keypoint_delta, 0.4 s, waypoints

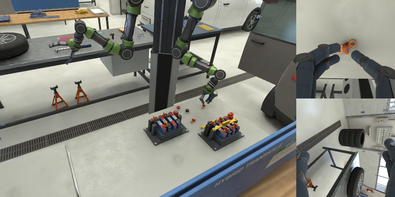R -579 522 1178, -84 47 -28, -45 -88 -15, 126, tips 0 -75 146, 12 74 147, -12 74 147. L 461 852 1121, 3 100 5, -93 5 -36, 19, tips 0 19 145, 12 -17 146, -12 -17 147. Base. Camera 911, 2 60 80, 100 -3 0

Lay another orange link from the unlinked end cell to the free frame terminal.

R500500500501500499501500499i500500500m500500500 L498531503500501499508500504t500500500i500500500m500500500 B500500500
